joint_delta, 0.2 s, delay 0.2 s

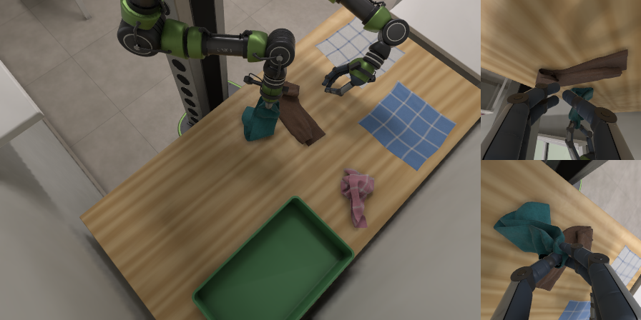R joints -23 -26 120 -21 -96 -85, 274 -132 921, -9 31 -95, -27 91 33, 0, tips 0 -4 145, 12 6 147, -12 9 146. L joints -9 10 69 55 -84 134, 418 22 892, -56 -31 -77, 48 -88 1, 3, tips 0 11 146, 12 -10 147, -12 -9 147. Torso joints 784. Base. Camera 441 -624 1750, -16 29 -94, 86 51 1

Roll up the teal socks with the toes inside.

R619531499480560281500t500523486i500477488m500483492 L500500500500500500499t500500500i500500500m500500500 B500500500
